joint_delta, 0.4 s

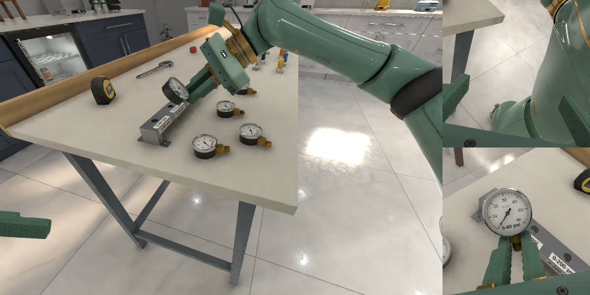R joints 120 54 -76 98 138 -71 139, 638 -147 83, 26 74 -62, 90 4 44, 13. L joints 76 53 -25 133 -75 91 -44, 386 112 77, -30 -84 -46, -95 21 24, 110. Torso joints 80. Camera 277 -38 253, 67 -34 -66, -45 -89 0

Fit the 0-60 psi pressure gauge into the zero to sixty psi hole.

R402524516562515773534487 L499500500500500500499500
